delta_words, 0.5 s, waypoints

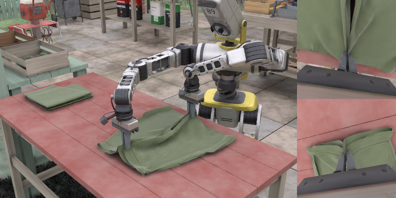R -110 751 1260, 1 100 0, -66 1 75, 5. L 172 751 1517, 0 100 -1, -66 0 75, 4. Base. Camera 1609, -1 40 92, 100 3 0

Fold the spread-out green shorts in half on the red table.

R up 54 close 1 L up 53 tipaway 0 close 4 B500500500
